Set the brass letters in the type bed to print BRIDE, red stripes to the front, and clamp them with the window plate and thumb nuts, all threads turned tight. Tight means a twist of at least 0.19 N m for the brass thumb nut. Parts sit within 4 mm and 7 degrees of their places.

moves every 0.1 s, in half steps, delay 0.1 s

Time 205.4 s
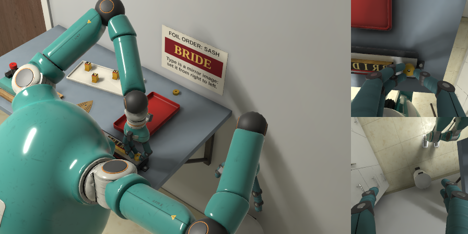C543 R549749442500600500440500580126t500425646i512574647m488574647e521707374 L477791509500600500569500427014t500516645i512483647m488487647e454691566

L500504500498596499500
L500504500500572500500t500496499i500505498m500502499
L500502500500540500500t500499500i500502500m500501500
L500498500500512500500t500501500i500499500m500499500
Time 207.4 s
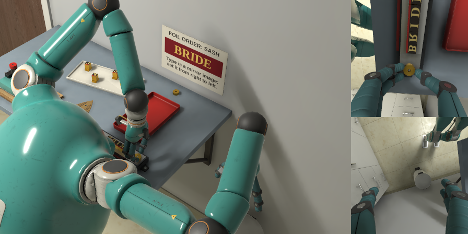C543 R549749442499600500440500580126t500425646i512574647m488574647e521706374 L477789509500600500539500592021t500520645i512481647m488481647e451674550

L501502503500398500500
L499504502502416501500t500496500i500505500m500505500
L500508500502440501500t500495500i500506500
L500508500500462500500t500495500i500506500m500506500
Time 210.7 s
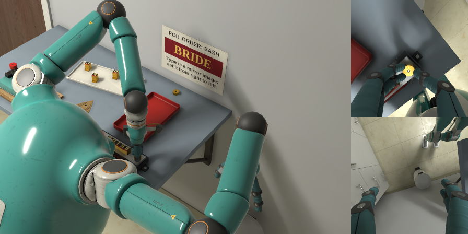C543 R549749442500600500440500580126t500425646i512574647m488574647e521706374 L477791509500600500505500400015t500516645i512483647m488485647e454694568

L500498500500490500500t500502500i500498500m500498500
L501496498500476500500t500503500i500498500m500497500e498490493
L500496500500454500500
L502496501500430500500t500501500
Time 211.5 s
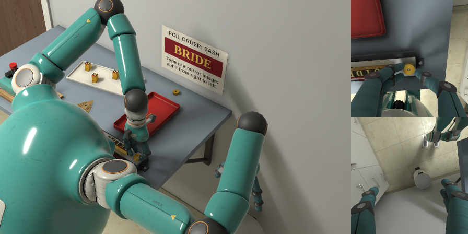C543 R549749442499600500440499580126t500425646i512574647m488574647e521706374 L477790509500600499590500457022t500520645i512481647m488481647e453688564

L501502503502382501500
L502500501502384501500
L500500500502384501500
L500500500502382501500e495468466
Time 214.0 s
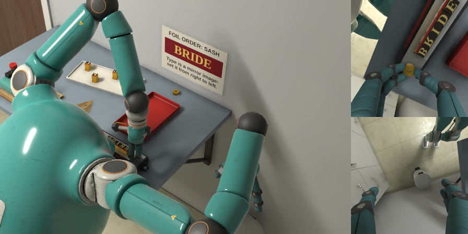C543 R549749442499600500440499580126t500425646i512574647m488574647e521706374 L477791509500600499546501589015t500517645i512483646m488487646e452675549

L498504499500612500500
L498504499498612499500e506530536
L497504501498610499500
L497504501500612500500
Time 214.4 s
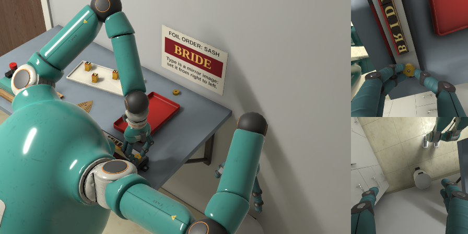C543 R549749442500600500440499580126t500425646i512574647m488574647e521706374 L477791509500600499596500527015t500517645i512483646m488487646e453681557

L497504501500612500500
L499504502498610499500e504526525
L499504502498610499500
L499504502500612500500
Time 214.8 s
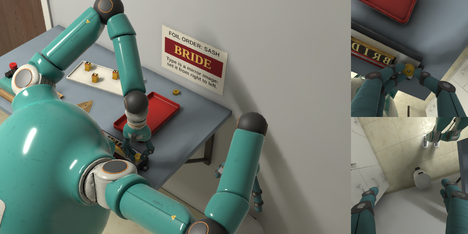C543 R549749442500600500440499580126t500425646i512574647m488574647e521706374 L477791509500600499591500458015t500517645i512483646m488487646e454687563

L499506502500612500500e505526521
L500504500498610499500
L500504500498608499500e503522516
L500504500498594499500
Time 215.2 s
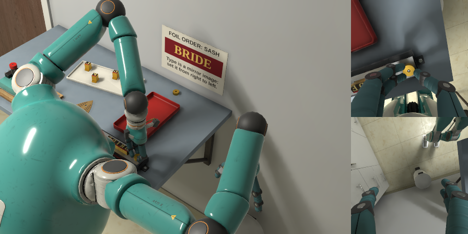C543 R549749442499600500439500580126t500425646i512574647m488574647e521706374 L476792509500600500525500403015t500517645i512483646m488486646e455692566

L502504501500574500500t500494498i500507498m500505498
L502500501500540500500t500498500i500502500m500502500
L503496499498510499500t500501500i500499500m500499500
L503496499498490499500t500502500i500498500m500498500
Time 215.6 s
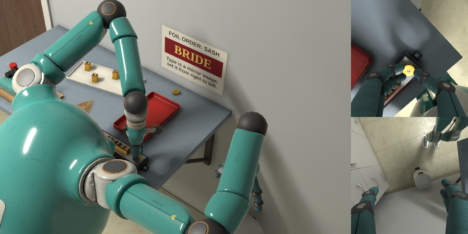C543 R549749442500600500440500580126t500425646i512574647m488574647e521706374 L476791509500600499503499400018t500518645i512481647m488485647e455693568

L503496499500476500500
L502496501502454501500e498482489
L502496501503430499500
L502498501503406499500i500501500m500497500
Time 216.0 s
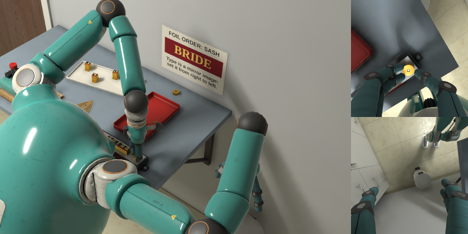C543 R549749442500600500440499580126t500425646i512574647m488574647e521706374 L477790509500600500535500406020t500519645i512480647m488484647e454690566

L500500500500392500500
L501500503500386500500t500501500e494474481
L501500503502382501500
L502500501502382501500
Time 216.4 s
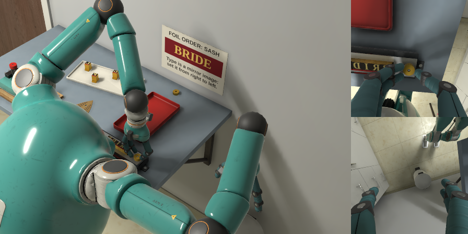C543 R549749442499600500439500580126t500425646i512574647m488574647e521707374 L477790509500600500593500464021t500520645i512481646m488481647e453685562

L502500501502382501500e498474471
L499502502502382501500
L499500502500384500500e494468464
L500500500500384500500
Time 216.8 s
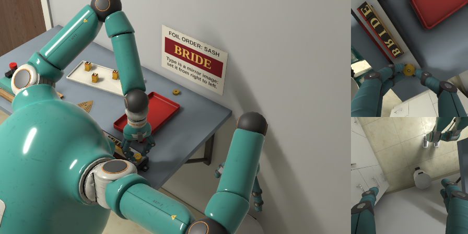C543 R549749442500600500440500580126t500425646i512574647m488574647e521706374 L477790509500600499581500558022t500520645i512481646m488481647e452679555

L502500501502384501500
L501502503502382501500
L501500503502384501500
L500502500500400500500
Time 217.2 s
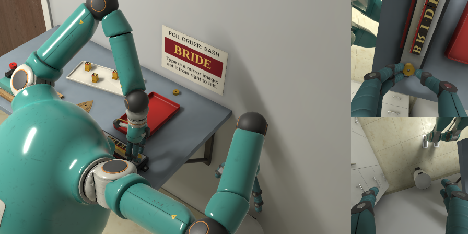C543 R549749442499600500440500580126t500425646i512574647m488574647e521706374 L477790510500600500518500598022t500520645i512481646m488481647e451672546

L500504500500418500500t500496500i500504500m500505500
L500506500500440500500i500505500
L500508500502460501500t500496500i500502500m500506500
L500508500500480500500t500501500i500499500m500506500
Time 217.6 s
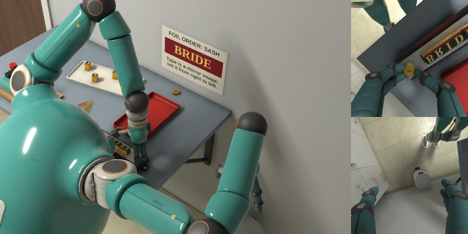C543 R549749442500600500440500580126t500425646i512574647m488574647e521706374 L477791510500600500469500595017t500518646i512482647m488486647e451669538

Lm500503500
L498506499500502500500t500496499i500505499m500502499
Lt500491497i500508498m500503498
Lt500489497i500508498m500504498
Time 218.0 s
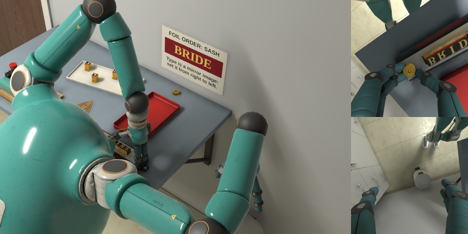C543 R549749442499600500440499580126t500425646i512574647m488574647e521706374 L477792510500600500469500595017t500519646i512483647m488487647e451670537

Lt500489496i500508497m500505498
L498500499500502500500
L498500499500514500500t500491497i500509497
L498498499500530500500
L498498499500552500500
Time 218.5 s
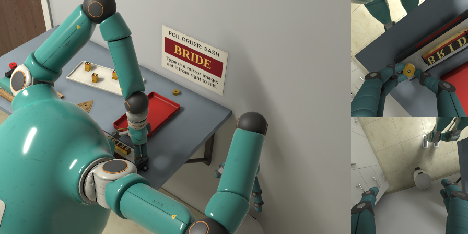C543 R549749442499600500440499580126t500425646i512574647m488574647e521706374 L477792510500600500484500599016t500518646i512482647m488487647e451670539

L498500499499572502500
L496500499499590502500e508536567
L496498499498602499500
L496498501498608499500
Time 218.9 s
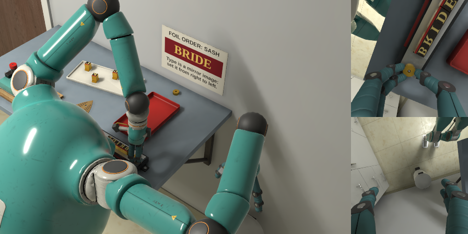C543 R550749442499600500439499580126t500425646i512574647m488574647e521707374 L478792509500600499540501592016t500518646i512482647m488487646e452676550

L496498501500610500500
L497500501500608500500
L497500501500608500500
L497498503500610500500e502524529
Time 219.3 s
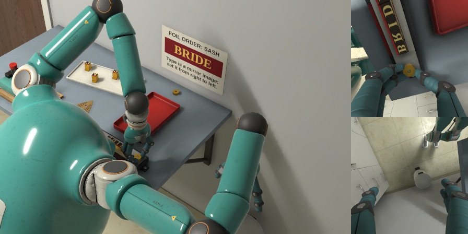C543 R549749442500600500440499580126t500425646i512574647m488574647e521707374 L477792509500600500597500525016t500518646i512482647m488487647e454683558

L497498503498610499500
L499500502498608499500
L499500502500608500500e502522524
L501498503500608500500
